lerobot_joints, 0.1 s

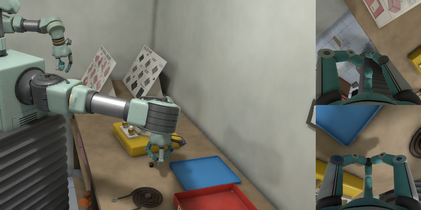R joints 95 81 -115 113 -122 85 33, 363 -459 44, 0 0 -100, -91 42 0, 11, tips 0 -13 131, 12 7 132, -12 7 132. L joints 106 44 -96 106 -122 102 -14, 535 215 239, 26 0 -97, 68 -71 18, 10, tips 0 -1 147, 16 -9 108, -17 -9 108. Torso joints 353. Base. Camera -585 -944 756, 81 44 -40, 50 -86 8
{"right_j1.pos": 95.3, "right_j2.pos": 81.4, "right_j3.pos": -114.6, "right_j4.pos": 113.0, "right_j5.pos": -122.1, "right_j6.pos": 85.4, "right_j7.pos": 32.9, "right_grip.pos": 8, "right_thumb_x.pos": 0.0, "right_thumb_y.pos": -13.1, "right_thumb_z.pos": 131.1, "right_index_x.pos": 12.4, "right_index_y.pos": 6.8, "right_index_z.pos": 131.7, "right_middle_x.pos": -11.6, "right_middle_y.pos": 6.8, "right_middle_z.pos": 131.8, "left_j1.pos": 106.4, "left_j2.pos": 43.7, "left_j3.pos": -96.2, "left_j4.pos": 105.9, "left_j5.pos": -122.1, "left_j6.pos": 101.9, "left_j7.pos": -14.4, "left_grip.pos": 7, "left_thumb_x.pos": 0.0, "left_thumb_y.pos": -0.5, "left_thumb_z.pos": 146.7, "left_index_x.pos": 16.3, "left_index_y.pos": -9.5, "left_index_z.pos": 108.5, "left_middle_x.pos": -16.8, "left_middle_y.pos": -9.4, "left_middle_z.pos": 107.9, "t1.pos": 352.5, "forward.pos": 0.0, "left.pos": 0.0, "turn_left.pos": 0.0}

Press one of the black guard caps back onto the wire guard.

{"right_j1.pos": 99.9, "right_j2.pos": 73.7, "right_j3.pos": -114.2, "right_j4.pos": 108.8, "right_j5.pos": -118.8, "right_j6.pos": 89.6, "right_j7.pos": 33.5, "right_grip.pos": 0, "right_thumb_x.pos": 0.0, "right_thumb_y.pos": 3.2, "right_thumb_z.pos": 118.9, "right_index_x.pos": -10.4, "right_index_y.pos": -6.1, "right_index_z.pos": 110.2, "right_middle_x.pos": 11.0, "right_middle_y.pos": -6.2, "right_middle_z.pos": 110.4, "left_j1.pos": 106.6, "left_j2.pos": 43.7, "left_j3.pos": -96.2, "left_j4.pos": 105.9, "left_j5.pos": -122.0, "left_j6.pos": 102.1, "left_j7.pos": -14.5, "left_grip.pos": 7, "left_thumb_x.pos": 0.0, "left_thumb_y.pos": -0.6, "left_thumb_z.pos": 146.5, "left_index_x.pos": 16.2, "left_index_y.pos": -9.5, "left_index_z.pos": 108.8, "left_middle_x.pos": -16.9, "left_middle_y.pos": -9.4, "left_middle_z.pos": 107.8, "t1.pos": 350.8, "forward.pos": 0.0, "left.pos": 0.0, "turn_left.pos": 0.0}
